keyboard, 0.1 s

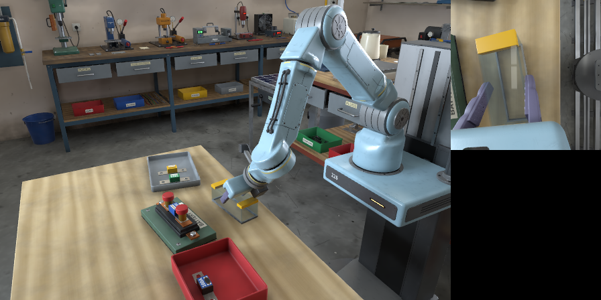R 35 506 829, -35 79 51, 82 0 57, 53. Base. Camera 1399, -1 42 91, 100 2 0

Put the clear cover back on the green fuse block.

> a3 r12 s2 x9
